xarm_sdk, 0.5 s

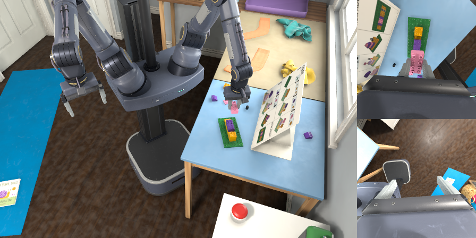R 300 -401 1182, 0 0 -100, 0 -100 0, 110. L 411 210 940, -7 4 -100, -44 -90 0, 31. Base. Camera 1062 -450 1886, -58 32 -75, 51 86 -3
right.set_servo_cartesian([300.2, -400.9, 1181.9, -180.0, 0.1, 0.0])
right.set_gripper_position(850)
left.set_servo_cartesian([411.2, 209.6, 940.2, 180.0, 4.7, -25.8])
left.set_gripper_position(236)
base.move(0.0, 0.0, 0.0)

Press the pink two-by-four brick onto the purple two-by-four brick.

right.set_servo_cartesian([300.3, -401.0, 1181.8, -180.0, 0.2, 0.0])
left.set_servo_cartesian([411.2, 207.6, 864.0, 180.0, 4.8, -25.8])
left.set_gripper_position(0)
base.move(0.1, 0.2, 0.0)
